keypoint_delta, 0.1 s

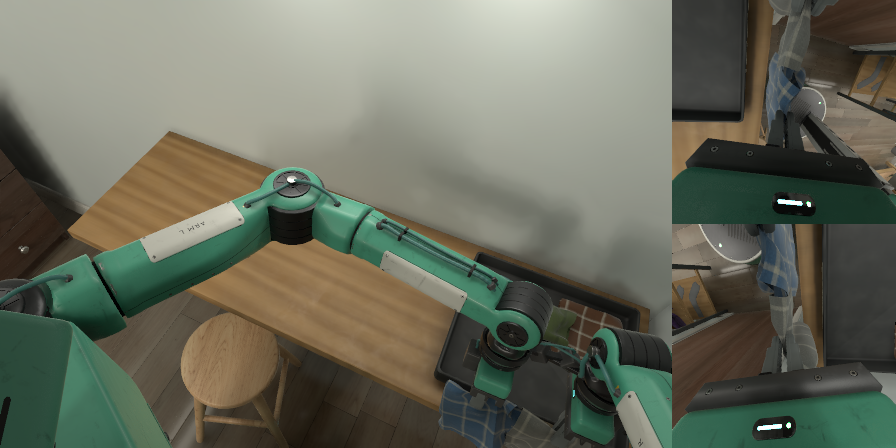R 354 776 165, -11 97 -23, 40 25 88, 8. L 236 775 221, -7 97 -25, -42 -26 -87, 3. Base. Camera 927, 0 80 60, 100 0 0

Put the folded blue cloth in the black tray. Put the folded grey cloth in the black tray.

R500500500502501504498499496 L500500500502501504498499496 B500500500
